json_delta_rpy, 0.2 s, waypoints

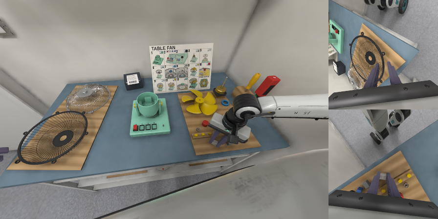R 290 -313 29, 0 0 -100, 77 64 0, 23. L 446 549 99, 27 -47 -84, -41 73 -54, 29. Base. Head -15 50. Camera 144 -21 531, 62 -17 -76, -27 -96 0

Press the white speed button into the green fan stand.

{"right": {"position": {"x": 6.9, "y": 13.7, "z": 21.0}, "rotation": {"roll": 0.0, "pitch": 0.0, "yaw": -2.5}, "grip": 0.08}, "base": {"forward": -0.2, "left": 0.0, "turn_left": 0.0}, "head": {"pan": 0.1, "tilt": 0.0}}
